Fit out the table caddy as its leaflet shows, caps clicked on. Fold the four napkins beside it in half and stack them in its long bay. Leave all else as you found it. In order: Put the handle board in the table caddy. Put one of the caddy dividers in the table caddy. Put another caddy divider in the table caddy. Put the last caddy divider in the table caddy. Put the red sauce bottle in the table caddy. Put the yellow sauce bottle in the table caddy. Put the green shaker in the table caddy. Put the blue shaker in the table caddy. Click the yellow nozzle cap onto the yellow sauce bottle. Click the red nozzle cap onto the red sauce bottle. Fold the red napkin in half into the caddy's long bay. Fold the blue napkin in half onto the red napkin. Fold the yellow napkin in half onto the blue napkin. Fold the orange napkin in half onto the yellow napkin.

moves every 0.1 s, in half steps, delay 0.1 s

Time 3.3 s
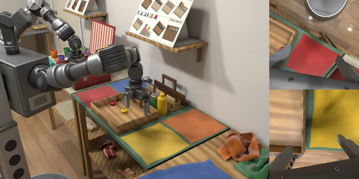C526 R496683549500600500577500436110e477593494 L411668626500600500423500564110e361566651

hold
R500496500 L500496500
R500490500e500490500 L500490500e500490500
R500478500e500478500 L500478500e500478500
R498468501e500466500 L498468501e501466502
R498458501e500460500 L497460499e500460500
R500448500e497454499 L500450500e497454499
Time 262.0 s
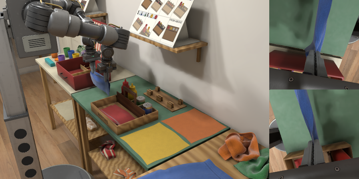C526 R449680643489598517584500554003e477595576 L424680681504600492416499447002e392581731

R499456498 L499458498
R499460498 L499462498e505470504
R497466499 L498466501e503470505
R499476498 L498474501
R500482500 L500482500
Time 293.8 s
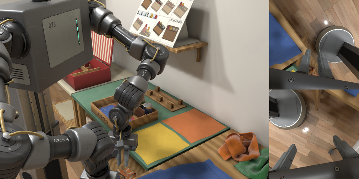C526 R476684413503599517598500481090e445591358 L486686458498600491402500518018e516599518

B505501589
B505501588
R498500501 B505501585
B505501584
B505501584
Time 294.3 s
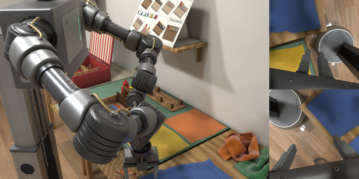C526 R504684440498599517599500513090e492591377 L499686486501600491401500486018e509599552

B505501580
B504501577
B504501574
B504501571
B504501565
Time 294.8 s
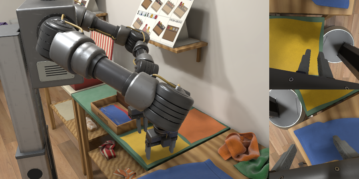C526 R520684470493599516591500541090e526591406 L502686513503600492409500459018e494599578

B503501559
R499500498 B503501554
B502501549
L499498498 B502501542
B502501535
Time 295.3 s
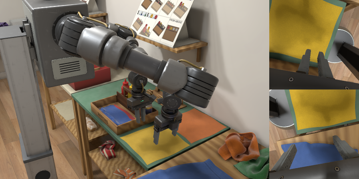C526 R526684493490599514581500558090e543591430 L500686532505600492419499441018e480599593

L501500497 B502501530
B501501522
B500501515
R498498496 L499498498500502500500 B500501507
hold
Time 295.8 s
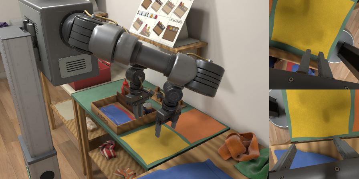C526 R527684504489599513576500565090e549591440 L499686540505600493424499435018e474599598

hold
hold
hold
R501500502
Re502494504
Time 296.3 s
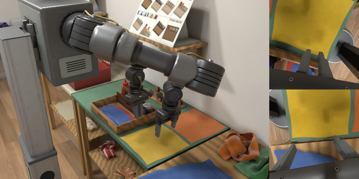C526 R527684503489599513576500565090e549591440 L499686539505600493424499435018e474599598

hold
hold
hold
R500500500 B500500500
R501504502 L501504502
R501512502500502500496 L502510504500502500506
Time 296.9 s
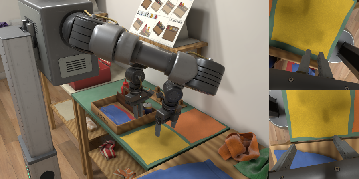C526 R528684503489599513576500565090e549590440 L499686539505600493424499435018e474599598

R500520504 L504520507
R501528506500504500493 L507526510499504498513
R505534509500504500500 L508532511499504498500
R505540509500506500496 L509536513499506498506
R505542509500506500500 L509538513499506498500
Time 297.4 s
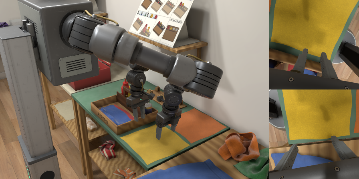C526 R528690505489599513578500563078e548595442 L500693541506600492422500437037e472602598

R505542509500506500496 L510538515499506498506
R505540509500506500500 L510538515499506498500
R503542510500506500496 L510538515500506500506
R503542510502506499500 L509538513499504498500
R505542509502506499497 L511538512497504499507
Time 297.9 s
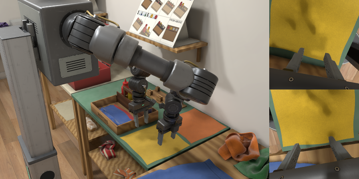C526 R529701507490598514581500558070e545602446 L503702545506599492419500442049e470606598

R505542509 L509538513497506499500
R506540511500504500497 L509536513499506498504
R503536510500506500500 L508532511
R502530508e495514516 L508528511499504498500
R502522504499504498500 L506522506
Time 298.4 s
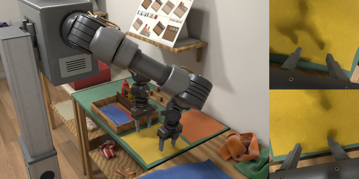C526 R531712510490598515584500555064e543608449 L506712548506599490417500445060e468610596

R502514504 L503514505
R501508502 L501506502
L501502502500502500503
hold
hold
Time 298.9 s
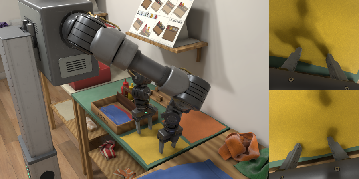C526 R531715510491599515584500554064e543609451 L506715549506599489415500447063e468611595

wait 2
L500500500
R500502500 L500502500
R500504500 L499506498
R498506501 L499506498
R498506501 L500506500
R498504501 L500506500
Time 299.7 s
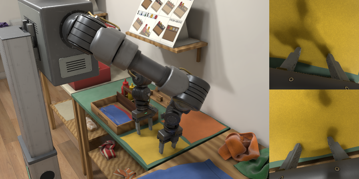C526 R531716510491599514584500554064e542609451 L506716549506599489415500447063e468612594

R498504501 L500506500
hold
R501506502
hold
R498504501501500502490 L500506500500500500492
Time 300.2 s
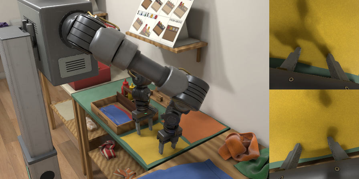C526 R531716511491599514584500554064e542610452 L506716549507599490415500447063e468612594

R498504501502500499490
R501504502502500499500
hold
R501506502500500500496 L500506500500500500493
hold
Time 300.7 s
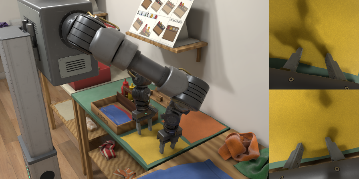C526 R530716511490598515584500554051e542610451 L506716549507599490415500447050e468612594

R503504501
hold
R503504501502500499492 L501506502500500500493
hold
hold
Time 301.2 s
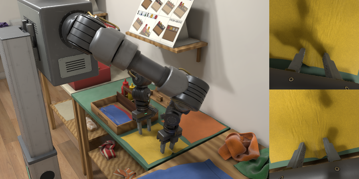C526 R530716510491598515584500554043e542610451 L506716549507599490415500447044e468612594

R503506501
R503506501500500500494 L498506501500500500493
hold
R504504503
hold
R503504501499500498493 L501506502498500501493
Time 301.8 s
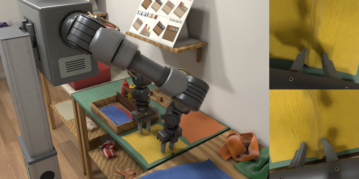C526 R530716510490598515584501554038e542610451 L506716549507599490415501447037e468612594

hold
L499506503
hold
R503506501502500499493 L499506503500500500493
hold
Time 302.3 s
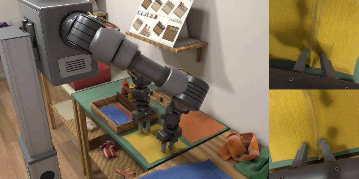C526 R530716511491599514584500554026e542610451 L507716549507599489415500447025e468612594

hold
R503504501500500500500 L499508503
R503504501500500500493 L499508503501500502493
hold
R503506501 L499506503
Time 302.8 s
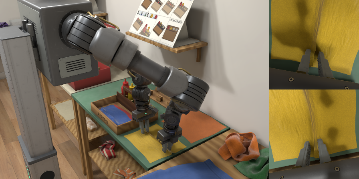C526 R530716511490598515584500554018e542610451 L507716549507599489415500447018e468612594

hold
R503504501500500500493 L499506503500500500494
hold
hold
R502506499
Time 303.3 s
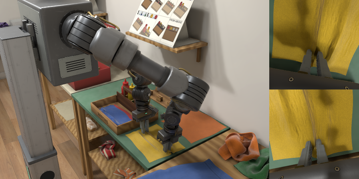C526 R531716511490598515584500554012e542610451 L507716549507599489415500447013e468612594

R502506499500500500496 L496508502501500502493
hold
hold
L496506502
L496506502501500502495
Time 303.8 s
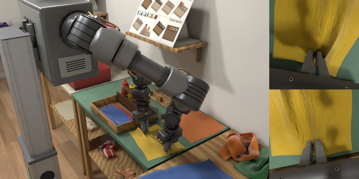C526 R531716511490598515584500554009e542610451 L507716549507599490416500447009e468612594

R500504500
hold
L496508500
R501506497
hold
L494506501
hold
L496508502
R501504497
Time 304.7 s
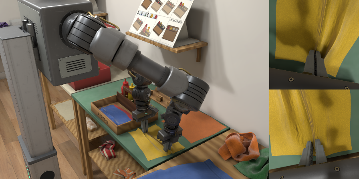C526 R531716511490598515584500554009e542610451 L507716549507599490416500446002e468612594

hold
L496506502
R502506499
hold
L496508502
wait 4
R501504497 L496506502
hold
R502506499
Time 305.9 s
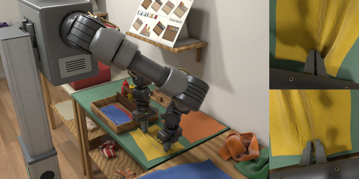C526 R531716511490598515584500554008e542610451 L507716549507599490416500446002e468612593

L496508502
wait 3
L496506502
hold
R501504497 L496508502
hold
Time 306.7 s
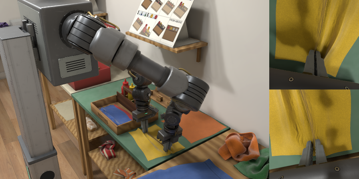C526 R530716511490598515584500554008e542610451 L507716549507599490416500446002e468612593

R502506499
hold
L496506502
hold
L496508502
hold
R502504499
hold
R502506499
hold
L496506502
hold
L496508502
R502504499
hold
hold
R502506499
L496506502
hold
L496508502
hold
R502504499
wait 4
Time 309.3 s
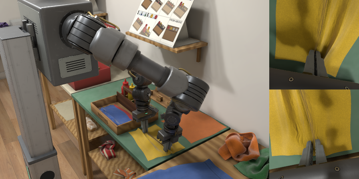C526 R531716511490598515584500554008e542610451 L507716549507599490416500446002e468612593

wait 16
R502502499 L496504502
R502500499 L496502502
R502494499499500498500 L496498502
R502488499 L496492502
R500484500 L498484501
R500482500500500500495 L498480501
R500480500 L500480500
